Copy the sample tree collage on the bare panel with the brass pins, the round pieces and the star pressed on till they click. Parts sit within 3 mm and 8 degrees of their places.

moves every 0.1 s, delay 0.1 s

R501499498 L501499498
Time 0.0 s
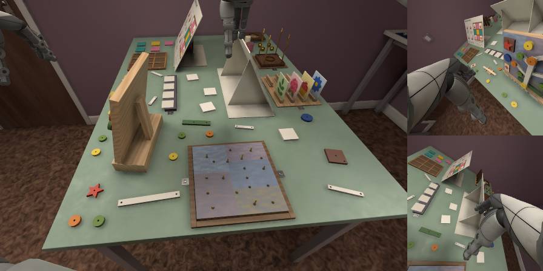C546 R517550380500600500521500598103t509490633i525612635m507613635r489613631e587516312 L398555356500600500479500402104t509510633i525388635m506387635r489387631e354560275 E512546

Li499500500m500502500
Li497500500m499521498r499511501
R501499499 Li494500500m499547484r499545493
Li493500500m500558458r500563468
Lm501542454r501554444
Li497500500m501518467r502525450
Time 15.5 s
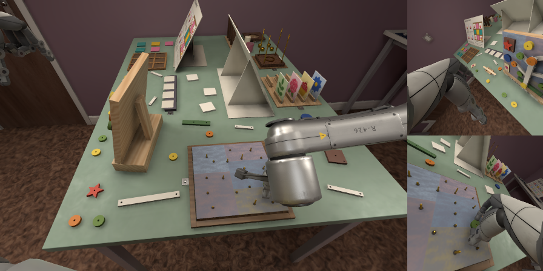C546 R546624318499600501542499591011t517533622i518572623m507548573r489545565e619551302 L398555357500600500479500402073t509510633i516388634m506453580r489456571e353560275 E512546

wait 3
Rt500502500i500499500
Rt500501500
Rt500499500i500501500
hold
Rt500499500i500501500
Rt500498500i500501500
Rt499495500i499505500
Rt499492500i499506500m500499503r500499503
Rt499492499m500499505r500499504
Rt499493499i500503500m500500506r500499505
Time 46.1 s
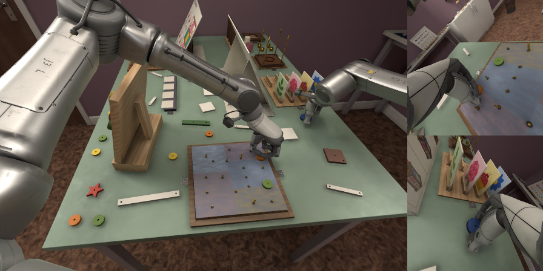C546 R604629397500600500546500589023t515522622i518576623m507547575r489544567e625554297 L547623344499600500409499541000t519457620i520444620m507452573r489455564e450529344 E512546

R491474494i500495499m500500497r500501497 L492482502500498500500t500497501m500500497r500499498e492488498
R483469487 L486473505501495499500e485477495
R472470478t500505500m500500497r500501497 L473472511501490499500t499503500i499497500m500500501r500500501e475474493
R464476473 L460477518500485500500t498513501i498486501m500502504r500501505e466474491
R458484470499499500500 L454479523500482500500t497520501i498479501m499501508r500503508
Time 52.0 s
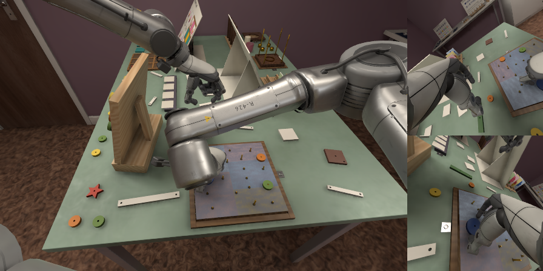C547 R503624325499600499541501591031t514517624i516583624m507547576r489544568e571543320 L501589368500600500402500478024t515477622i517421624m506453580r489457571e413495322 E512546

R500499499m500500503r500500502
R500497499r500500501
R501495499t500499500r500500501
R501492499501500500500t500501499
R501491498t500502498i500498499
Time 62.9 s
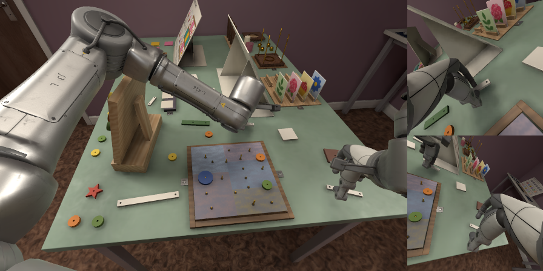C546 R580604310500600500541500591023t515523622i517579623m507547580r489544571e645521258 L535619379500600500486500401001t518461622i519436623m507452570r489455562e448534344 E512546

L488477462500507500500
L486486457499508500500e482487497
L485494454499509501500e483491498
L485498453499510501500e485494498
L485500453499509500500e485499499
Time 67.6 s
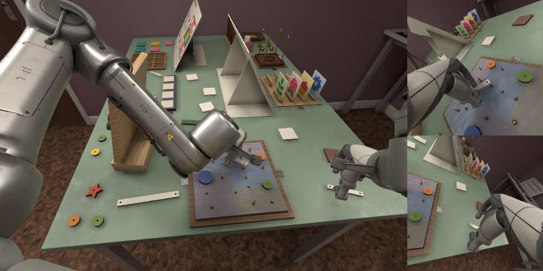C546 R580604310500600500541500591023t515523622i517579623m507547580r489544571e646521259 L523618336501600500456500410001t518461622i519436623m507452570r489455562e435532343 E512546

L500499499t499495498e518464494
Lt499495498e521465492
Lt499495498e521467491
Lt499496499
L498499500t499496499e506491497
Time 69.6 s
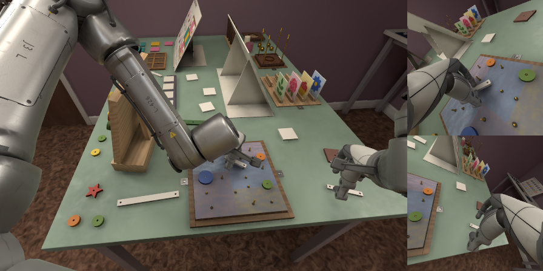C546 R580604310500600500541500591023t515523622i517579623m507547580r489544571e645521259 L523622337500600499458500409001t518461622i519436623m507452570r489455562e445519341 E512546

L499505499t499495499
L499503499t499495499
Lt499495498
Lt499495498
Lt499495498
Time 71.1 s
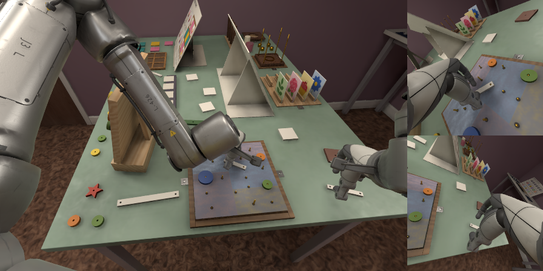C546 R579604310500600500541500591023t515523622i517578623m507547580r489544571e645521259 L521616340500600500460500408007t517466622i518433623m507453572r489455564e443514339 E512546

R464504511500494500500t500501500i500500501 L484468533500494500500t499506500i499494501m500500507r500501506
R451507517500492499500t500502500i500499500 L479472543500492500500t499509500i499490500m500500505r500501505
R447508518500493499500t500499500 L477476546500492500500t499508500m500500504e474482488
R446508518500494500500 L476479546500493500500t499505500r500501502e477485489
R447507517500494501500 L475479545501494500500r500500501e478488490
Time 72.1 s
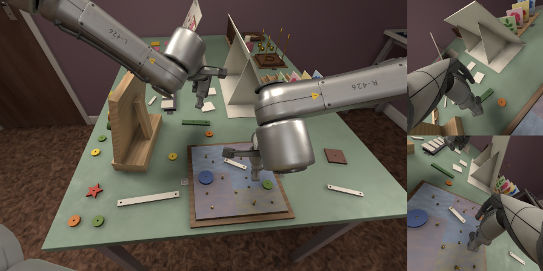C547 R530611327501600500520500598022t515523622i517577623m507547580r489544571e605530308 L498594383500600500479500402023t515477622i517423623m507453580r489457571e419500328 E512546

R447503518501493501500 L468481542500498500500e487500495
R448502518501493501500 L468481541e490501497
R448501518501493500500 L467483540501499501500e486510500
R448501518501494500500 L466485540
R447502518501494501500 L463488540
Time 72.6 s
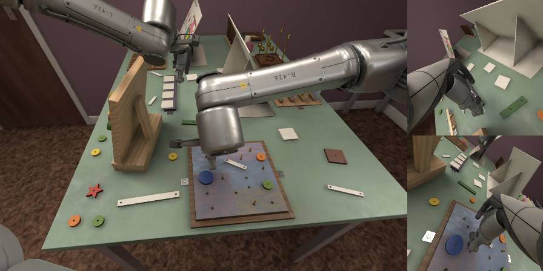C547 R499613338501600500507500600022t515523622i517577623m507547580r489544571e581534317 L478585408500600499481499402023t515477622i517423623m507453580r489457571e411502326 E512546

R448504518501494501500 L463491538501500500500
R451506518501494501500 L462495537
R458510515501494501500 L460501536501501500500e498515507
R467513512501495502500 L459506534e499517508
R480513508501496501500 L457512530e498520509
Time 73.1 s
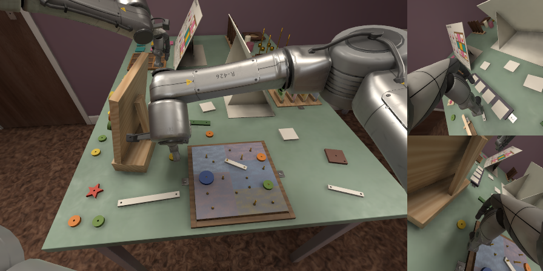C547 R477618345501600500497500600022t515523622i517577623m507547580r489544571e561539320 L457585427501600499480499402023t515477622i517423623m507453580r489457571e409508327 E512546

R491511504501497501500 L457516527501500501500e498524510
R498507501 L456520523e497526509
R501504500500499501500 L456522520501499501500e497528509
R501501499 L454524517501497500500e496528508
L454525514501496500500
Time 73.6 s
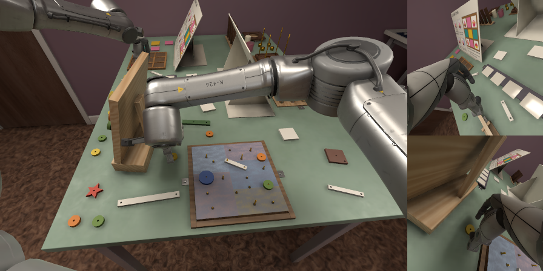C547 R475621346500600500495500600022t515523622i517577623m507547580r489544571e559542320 L433597438501600499482499402023t515477622i517423623m507453580r489457571e405520331 E512546

R501499499 L454527511501495501500
L454528509501494501500
L456529508501493500500
L457529507501492500500e504531509
L464528504500491501500
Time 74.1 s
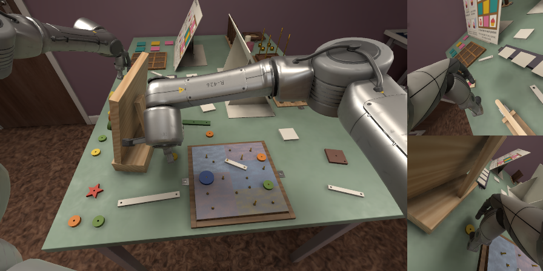C547 R475621346500600500495500600022t515523622i517577623m507547580r489544571e560542320 L412612443501600500492500400023t515477622i517423623m507453580r489457571e403535333 E512546

L472525502500491501500
L484520500501492501500
L492514499501493501500
L498507498
hold
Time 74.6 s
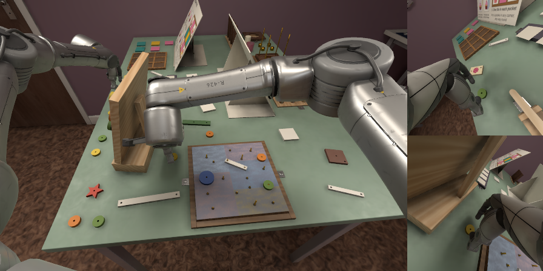C547 R475621346500600500495500600022t515523622i517577623m507547580r489544571e560542320 L403622445500600500505500400023t515477622i517423623m507453580r489457571e405542335 E512546

hold
hold
L501498498
hold
R502499498
hold
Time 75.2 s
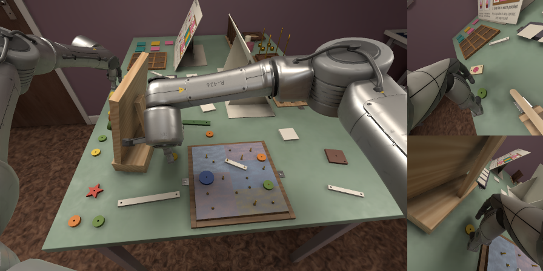C547 R476621346500600500495500600022t515523622i517577623m507547580r489544571e560542320 L402622445500600500505500400023t515477622i517423623m507453580r489457571e405542335 E512546

R502499499
hold
hold
R501508499
R501516499
R501517498
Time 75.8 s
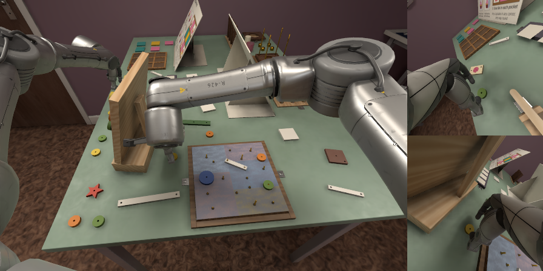C547 R476625346500600500495500600022t515523622i517577623m507547580r489544571e559544320 L402622445500600500505500400023t515477622i517423623m507453580r489457571e405542335 E512546

R501512499
R501508499
R501506499
hold
Ri500501501
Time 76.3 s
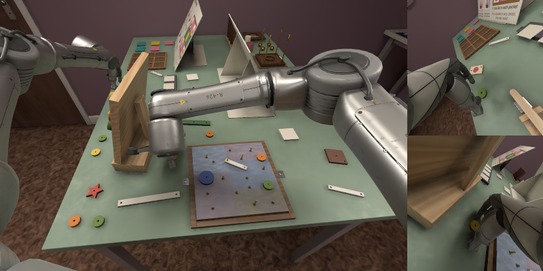C547 R476629346500600500495500600022t515523622i517577622m507547580r489544571e559547321 L402622445500600500505500400023t515477622i517423623m507453580r489457571e405542335 E512546

Rt500501500i500500501
Rt500504500i500497501
hold
Rt500504501i500496501
Rt501504501
Rt501504501i501496501
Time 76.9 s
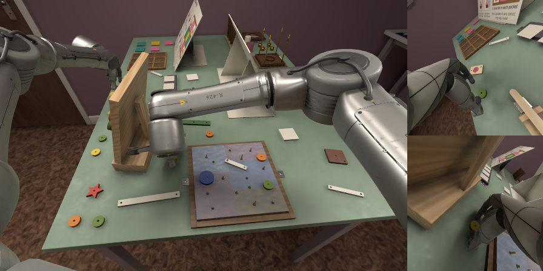C547 R476629347500600500495500600017t516527622i517575623m507547580r489544571e559547321 L402622445500600500505500400023t515477622i517423623m507453580r489457571e405542335 E512546

Rt501505500i501496501
Rt501505500i501495501
Rt501502500i500498500
Rt500503499i500498499m500500499
Rt500505498i500495498m500500496r500500497
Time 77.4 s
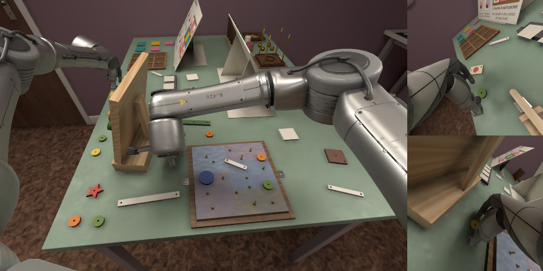C547 R476629347500600500495500600012t517532622i518572623m507547580r489544571e559547321 L402622445500600500505500400023t515477622i517423623m507453580r489457571e405542335 E512546

hold
Rt500504499m500500496r500500497
Rt500504499m500500497r500500497
hold
R501500498t500504499m500500497r500500497
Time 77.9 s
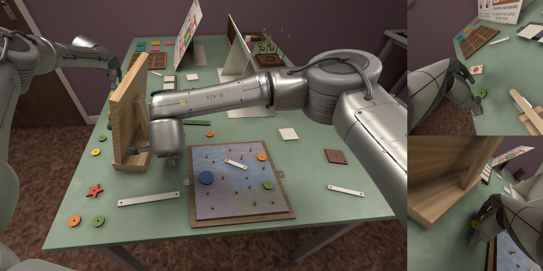C547 R476629347500600500495500600011t517532622i518572623m507547574r489544566e559547321 L402622445500600500505500400023t515477622i517423623m507453580r489457571e405542335 E512546

R501494498
R501487498t500504499m500500497r500501497
R504478499t500504499i501496499m500501497
R508473499t500502500i501498500m500501499r500501499
R518470500t500502500m500500501r500500501
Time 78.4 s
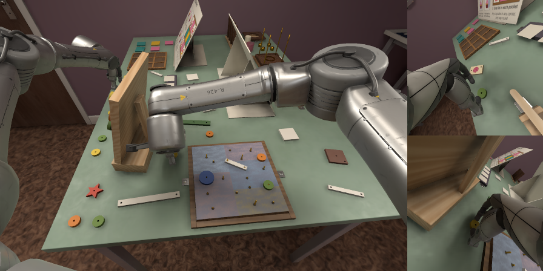C547 R477622346500600500495500600011t517532622i518572623m507548570r489545563e561542320 L403622445500600500505500400023t515477622i517423623m507453580r489457571e405542335 E512546

R529470501500499500500m500500502
R540477502i500497499m500500502r500500502
R545486502500499500500
R547494502500498500500t500504499i500496499
R548497502t500503499i500497499
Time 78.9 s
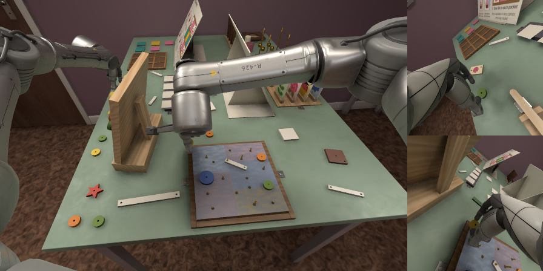C547 R494612348500600501493499600012t517532622i518572623m507548573r489545565e582533317 L402622445500600500505500400023t515477622i517423623m507453580r489457571e405542335 E512546

R549499502499499500500t500504499i500496499
R548500502499499499500t500504499r500500499
R543502502t500504499
R536505501500499500500t500504499m500500499
R524509500500499500500t500504499
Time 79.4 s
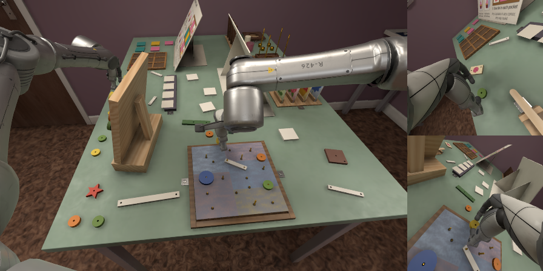C547 R518612349500600500491500600011t517532622i518572624m507548573r489545564e603533309 L402622445499600500505500400023t515477622i517423623m507453580r489457571e405542335 E512546

R512511499t500503499i501497499
R504508499t500503499m500500501r500500501
R501503500t500503499
Rt500503499i500497499
hold
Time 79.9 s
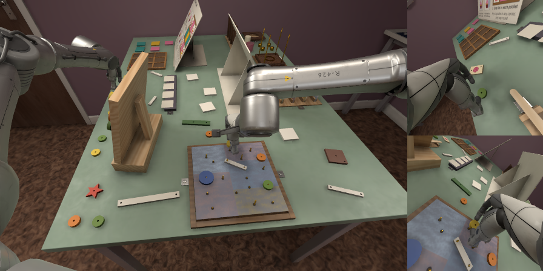C547 R523616350500600500490500600012t517532622i518572624m507548573r489545565e606534308 L402622445500600500505500400023t515477622i517423623m507453580r489457571e405542335 E512546

hold
hold
hold
R500508498501500500500
R500516497
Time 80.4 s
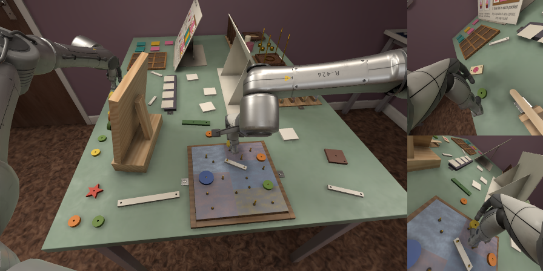C547 R522617350500600500490500600012t517532622i518572623m507548573r489545565e605535309 L402622445500600500505500400023t515477622i517423623m507453580r489457571e405542335 E512546

R500514497
R501507499
R501503500
R502503500
R501504500
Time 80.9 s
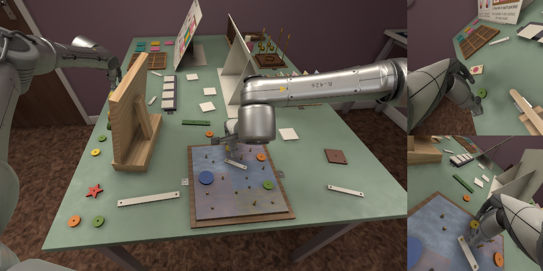C547 R523623350500600501490499600012t517532622i518572623m507548573r489545565e605538309 L402622445500600500505500400023t515477622i517423623m507453580r489457571e405542335 E512546

R501505499t500502500
Rt500501500i500499500
Rt500499500i500501500
hold
Rt500499500i500501500
Rt500499500i500501500
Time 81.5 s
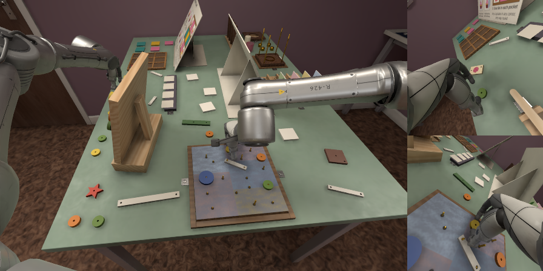C547 R522624350500600501490499600014t516530622i518573624m507548573r489545565e605539309 L402622445500600500505500400023t515477622i517423623m507453580r489457571e405542335 E512546

Rt499497500i499503500
Rt499496500i499504500
Rt499496500m500500502r500499502
Ri500501500m500499503
Rt500498500
Rm500500502r500500502
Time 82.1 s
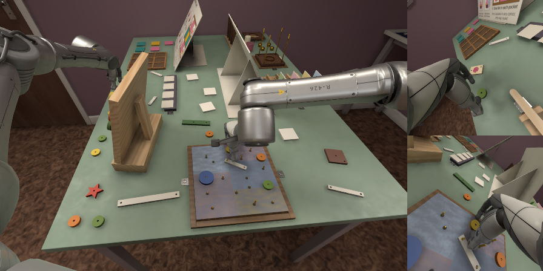C547 R522624350500600501490499600020t515525622i517577624m507547576r489544567e605539309 L402622445500600500505500400023t515477622i517423623m507453580r489457571e405542335 E512546

R500498499m500500502r500500502
R500496499m500500503r500500503
R501494499
R501493499m500500502r500500502
R501491499t500502500i500498500m500500502
R501493499499500500500t501505500i501495500
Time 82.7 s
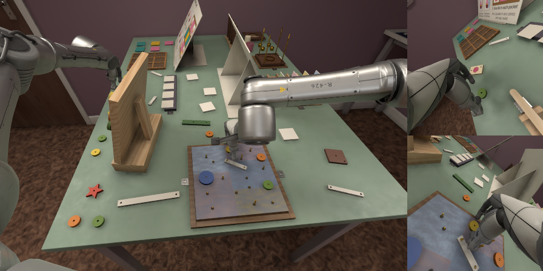C547 R522622350500600501490499600021t515525622i517577624m507547579r489544571e605538309 L402622445500600500505500400023t515477622i517423623m507453580r489457571e405542335 E512546

R502496499i501495500
Rt501505500i501495500
R501500499t501505500i500495500
Rt500501500i500499500
Rt500504499i500496499m500500498r500500499
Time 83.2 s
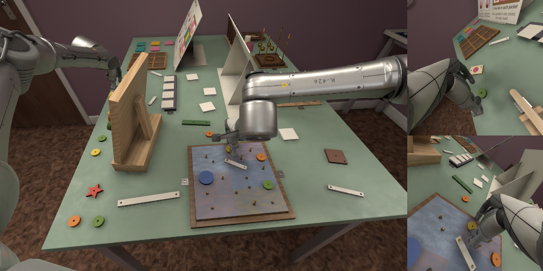C547 R523620350500600500490500600010t517532622i518569624m507547580r489544571e605537309 L402622445500600500505500400023t515477622i517423623m507453580r489457571e405542335 E512546

Rt500501500i500498500m499500500r500499500
Rt500502499i500498499m499500500
Rt500501500i500499500m500500501r500500501 L502500497
R501500499t501504500i501496500 L503507497
R501501499 L504514496
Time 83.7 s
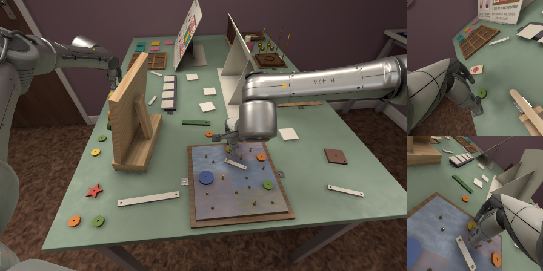C547 R523620350500600500490500600005t517535622i518567624m507547580r489543571e605537309 L403623445500600500505500400023t515477622i517423623m507453580r489457571e405543335 E512546

Rt500504500i500495500 L503515496
R500501499t501504500i500495500 L501512497
R500501498i500495500 L501507497
R501503498t501504500i501495500 L502504498t500498500i500501500
R501505499t501504501i501495500 L502502498t501495500i500504501
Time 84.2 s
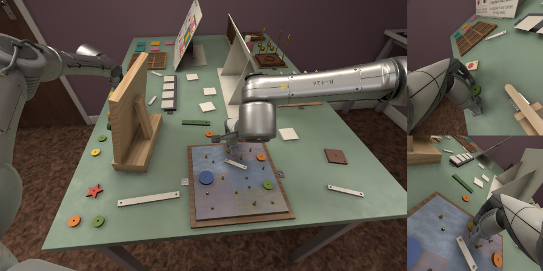C547 R523621350500600500490500600000t518540622i519560624m507547580r489544571e605538309 L403629444500600500505500400023t515477622i517423623m507453580r489457571e406546336 E512546

R501508499i500496500
R501511499t501504500i500498501 Lt501495500i501504501
R501515499t500502499i500499500r500500499 L501503497t501495500i501505500
R501518499t500504499i500497499m500500497r500500497 Lt501495500i501505500
R501520498 Lt501495500i500505500
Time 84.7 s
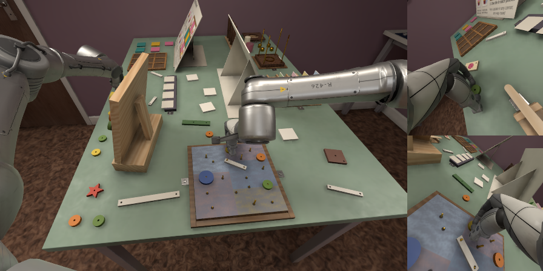C546 R523623351500600501490499600000t518542621i520556621m507547580r489544571e605540310 L403629445500600501505501400013t516470622i518428623m507453580r489457571e406547337 E512546

R501520498i500498501m500500496r500500497 Lt500499500i500501500
Rt500505501m500500497r500500497 Lt500497499i500504499m500500498r500500499
Lt500496498i501505498m500500496r500500497
Rt500505501m500500497r500500497 Lt500495498
R501517498 L501501499t500495499m500500497r500500497
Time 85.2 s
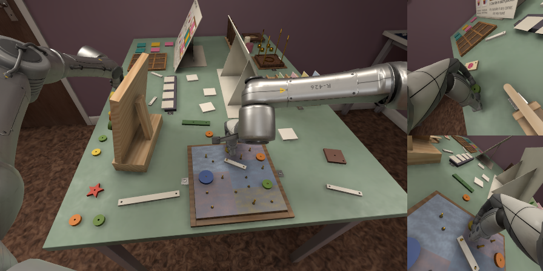C546 R522623352499600501490499600000t518542620i520556620m507547575r489544566e605540311 L403629445500600501505501400011t517468622i518429623m507453577r489456569e406548338 E512546

R501506498t500505501m500500497r500501497 L502494499t500495499m500500497r500500497
R501493498t500505501m500500497 L504484499t500496499m500500497r500500497
R505482498r500501498 L509473497500501500500t500496499m500500497r500500497e499478499
R511473497501501500500t500502500i500500499m500501500r500501500 L516463494500503500500t500496499m500500497r500499497
R526473496501502500500t500499500i500502500m500500502r500499504 L525457491500504500500
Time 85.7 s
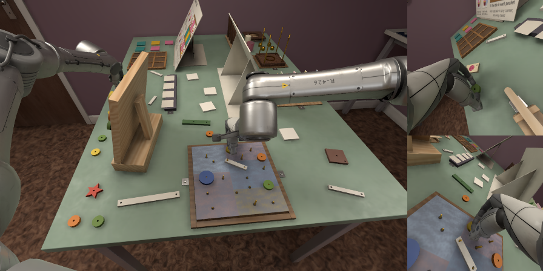C547 R524618350500600500490500600000t519544622i520556623m507547571r489545563e608535307 L406623444500600500504500400011t517468622i518429623m507453573r489456565e405538334 E512546

R541480497501503500500t499495500i499505500m500498505r500499506 L533457490500505500500t500496499m500499497r500499498
R551489498500504500500t499492500i499508501m500497505r500499506 L538460490500506500500
R553497498499504500500t498489500i498510501m500498504r500499505 L540463490500506500500e506475497
R553499498500504500500t498489501i498511501m500500502 L541466488500506500500e508475497
R553500498500504500500t498488500i499511500m500501502 L542467486500506499500e508476497
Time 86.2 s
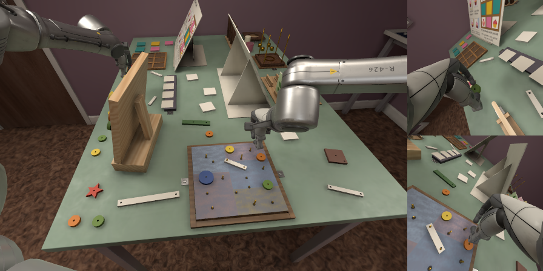C547 R549611349500600500497500600008t517532622i518568624m507545577r489543571e626530292 L425600440499600500493500400011t517468622i518429623m507452569r489455562e404522331 E512546

R554500497500504500500t498488500i499511500m499502503 L544469484500505499500
R553500497500505500500t498488501i499511500 L544471483499504500500
R553500497500505500500t498489505i499511504m500501502 L545475480499503500500
R553500498500504499500t498490507i499511507 L545478477
R553501498500504499500t498492506i499508507 L544482473
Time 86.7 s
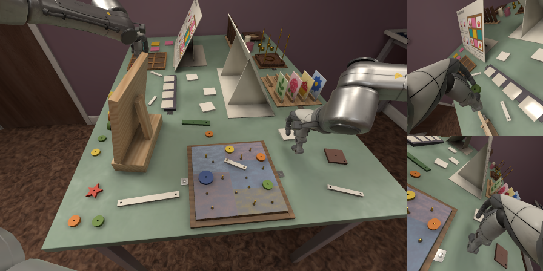C547 R576612349500600500505500600036t513515627i516587628m507547580r489543571e640529274 L448587431500600500487500401011t517468622i518429623m507452569r489455562e407510328 E512546

R553502498500504500500t499497503i500504504 L544485471500499500500e505490498
R552505497500504500500t500499501 L543490468500497500500e506492499
R550507498500503500500 L541495465499496499500e508491499
R543512498500503500500 L539500462499495499500e510490499
R533514498500503500500 L536504461499494500500e512492501
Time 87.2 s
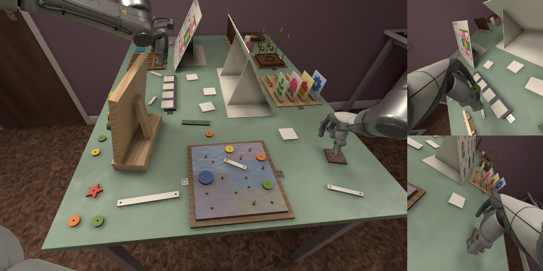C546 R602615348500600500511500599041t513511630i516591632m507547580r489543571e648530259 L470582414500600500493500400011t517468622i518429623m507452569r489455562e409504326 E512546

R520515499 L534507459500493500500e513493502
R509513500501502499500 L532509458500493500500e514495504
R502508499 L530512457499494500500e516497505
R500503499 L528515456499494499500e518498506
R499501499500500500500 L527516456499495499500
